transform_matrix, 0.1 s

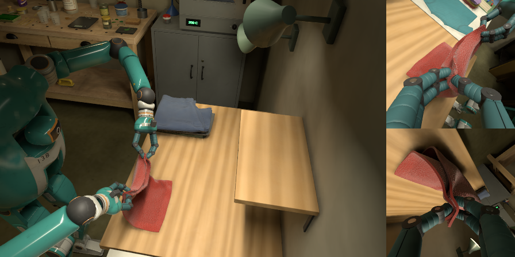R 469 -96 966, 17 73 -66, -79 50 35, 0, tips 0 -5 142, 12 11 146, -12 9 145. L 473 92 966, 17 -74 -66, -79 -50 35, 0, tips 0 8 143, 12 -7 145, -12 -6 144. Base. Camera 776 -622 1783, -12 74 -66, 98 19 3
right matrix: -0.584 -0.794 0.171 0.469 -0.467 0.501 0.728 -0.096 -0.664 0.345 -0.663 0.966; gripper: 0.000; thumb: 0.000 -0.005 0.142; index: 0.012 0.011 0.146; middle: -0.012 0.009 0.145
left matrix: 0.585 -0.794 0.168 0.473 -0.461 -0.495 -0.737 0.092 0.668 0.354 -0.655 0.966; gripper: 0.000; thumb: 0.000 0.008 0.143; index: 0.012 -0.007 0.145; middle: -0.012 -0.006 0.144
base: 0.000 0.000 0.000

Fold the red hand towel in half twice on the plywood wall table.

right matrix: -0.499 -0.853 0.152 0.455 -0.502 0.428 0.751 -0.097 -0.706 0.298 -0.642 0.981; thumb: 0.000 0.016 0.129; index: 0.012 -0.012 0.135; middle: -0.012 -0.009 0.135
left matrix: 0.499 -0.853 0.154 0.459 -0.498 -0.427 -0.755 0.092 0.710 0.299 -0.638 0.983; thumb: 0.000 -0.014 0.129; index: 0.012 0.011 0.135; middle: -0.012 0.010 0.135
